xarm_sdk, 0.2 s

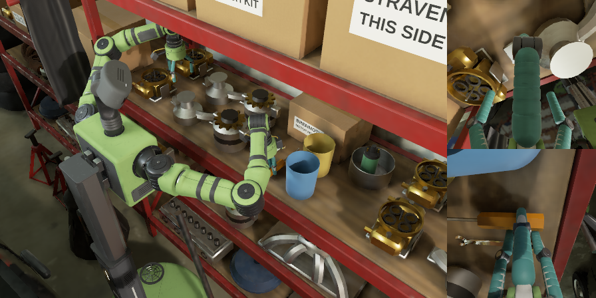R 425 -373 32, 14 -12 -98, -86 -50 -6, 32. L 508 213 158, 0 0 -100, 0 -100 0, 102. Camera -410 -1030 1120, 50 54 -68, 70 -71 -5
right.set_servo_cartesian([425.3, -372.7, 32.2, -176.4, -10.1, -60.3])
right.set_gripper_position(269)
left.set_servo_cartesian([507.5, 213.0, 157.9, -180.0, 0.0, 0.0])
left.set_gripper_position(850)

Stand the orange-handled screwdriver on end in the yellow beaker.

right.set_servo_cartesian([433.8, -367.6, 75.7, -174.3, -12.2, -65.6])
right.set_gripper_position(122)
left.set_servo_cartesian([507.2, 213.3, 158.0, -180.0, 0.0, 0.0])
